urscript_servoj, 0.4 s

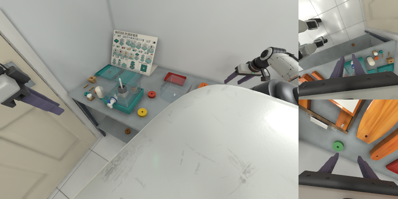R joints 115 127 -104 61 78 -65 -10, 73 -863 102, 23 -33 -92, 82 58 -1, 76. L joints 83 10 -63 72 83 -99 -29, 525 -13 260, 0 -26 -97, 100 3 0, 30. Torso joints 384. Base. Head -49 49. Camera 122 -59 570, 44 -50 -75, -75 -66 0
servoj([2.0055, 2.2110, -1.8132, 1.0684, 1.3548, -1.1385, -0.1695]) # right
rq_move(104) # right
servoj([1.4544, 0.1801, -1.0967, 1.2600, 1.4460, -1.7327, -0.4997]) # left
rq_move(195) # left
set_torso([0.384])
set_base([0.000, 0.000, 0.0000])
set_head([-0.8502, 0.8480])

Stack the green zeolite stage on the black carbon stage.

servoj([2.1437, 2.1044, -1.9065, 0.6867, 1.4040, -1.0520, -0.3431]) # right
rq_move(98) # right
